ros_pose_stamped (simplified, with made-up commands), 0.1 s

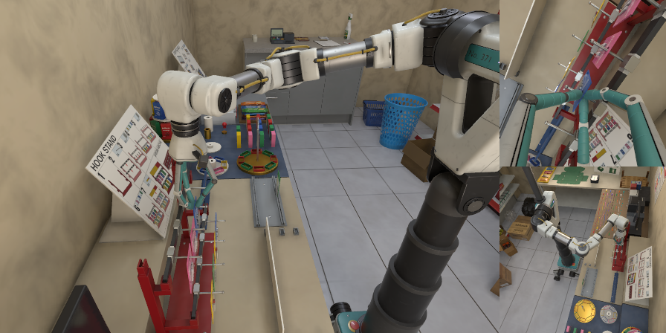R 640 -48 274, 2 0 -100, 100 0 2, 1, tips 0 -7 199, 5 5 199, -5 5 200. Base. Camera 531 526 760, -5 -83 -55, -100 6 0
pose: {position: {x: 0.6402, y: -0.0480, z: 0.2739}, orientation: {x: 0.708, y: 0.706, z: 0.007, w: 0.006}}
gripper: {position: 0.0014}
thumb: {thumb_x: 0.0000, thumb_y: -0.0070, thumb_z: 0.1993}
index: {index_x: 0.0054, index_y: 0.0048, index_z: 0.1993}
middle: {middle_x: -0.0052, middle_y: 0.0047, middle_z: 0.1997}
base: {forward: 0.0000, left: 0.0000, turn_left: 0.000}

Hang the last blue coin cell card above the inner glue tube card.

pose: {position: {x: 0.6386, y: -0.0485, z: 0.2826}, orientation: {x: 0.708, y: 0.706, z: 0.007, w: 0.006}}
gripper: {position: 0.0041}
thumb: {thumb_x: 0.0000, thumb_y: -0.0091, thumb_z: 0.1993}
index: {index_x: 0.0074, index_y: 0.0058, index_z: 0.1993}
middle: {middle_x: -0.0072, middle_y: 0.0047, middle_z: 0.1997}
